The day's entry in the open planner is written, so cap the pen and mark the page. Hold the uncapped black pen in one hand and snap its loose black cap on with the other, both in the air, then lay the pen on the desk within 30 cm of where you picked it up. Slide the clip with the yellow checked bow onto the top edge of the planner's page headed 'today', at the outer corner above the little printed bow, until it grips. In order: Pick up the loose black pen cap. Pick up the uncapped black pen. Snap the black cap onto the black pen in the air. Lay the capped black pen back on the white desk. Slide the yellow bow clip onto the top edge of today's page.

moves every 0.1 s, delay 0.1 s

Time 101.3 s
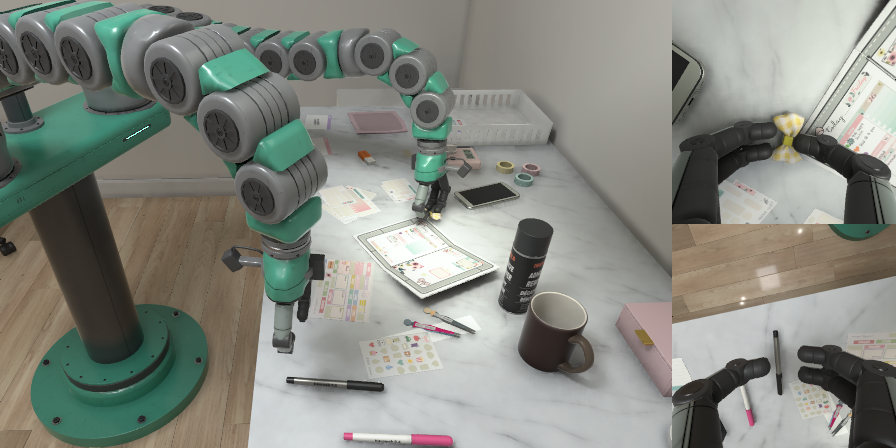C535 R484630371500600500510500600026t500478630i512521631m488521630e432544403 L550653476507599487444493417018t500518629i512484631m488481630e488579510

Lt500506500m500494500
Lt500504501m500494501
Lt500501500
hold
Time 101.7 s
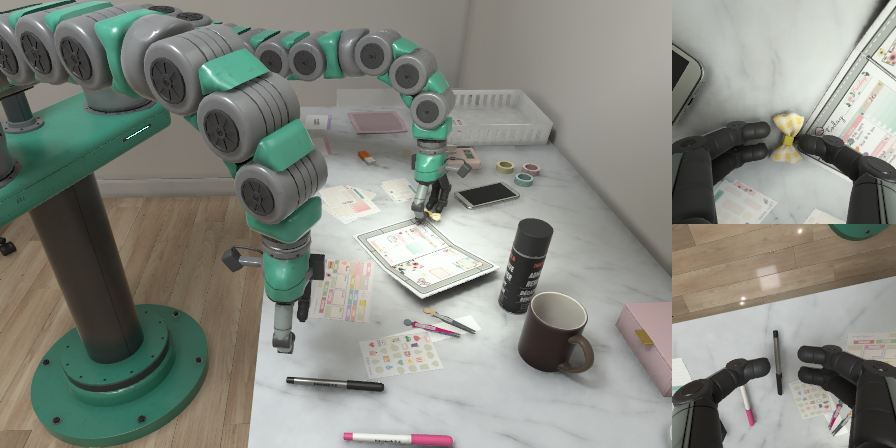C535 R484630371500600500510500600026t500478630i512521631m488521630e432544403 L550653476507599487444493417030t500524629i512478631m488476630e488579510

Lt500499500
Lm500497502
hold
Lm500498502
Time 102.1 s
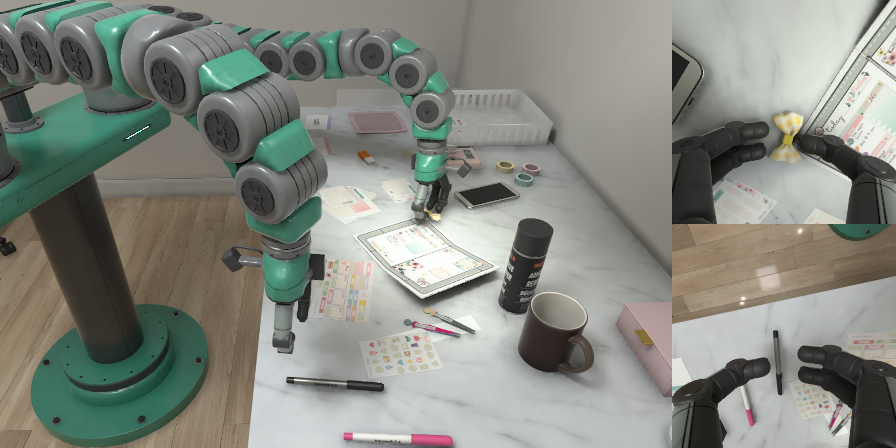C535 R484630371500600500510500600026t500478630i512521631m488521630e432544403 L550653476507599487444493417029t500523629i512478631m488475630e488579510

hold
Lm500498502
hold
Lt500496500i500506499m500504501
